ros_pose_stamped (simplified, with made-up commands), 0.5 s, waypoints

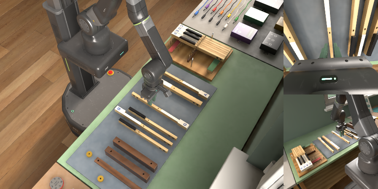R 493 -119 59, 0 0 -100, -2 -100 0, 18. Base. Camera 918 -766 1258, -33 45 -83, 81 59 -1
pose: {position: {x: 0.4930, y: -0.1189, z: 0.0593}, orientation: {x: 1.000, y: -0.009, z: -0.001, w: 0.001}}
gripper: {position: 0.0181}
base: {forward: 0.0000, left: 0.0000, turn_left: 0.000}

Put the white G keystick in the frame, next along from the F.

pose: {position: {x: 0.4920, y: -0.1187, z: 0.0330}, orientation: {x: 1.000, y: -0.009, z: -0.001, w: 0.001}}
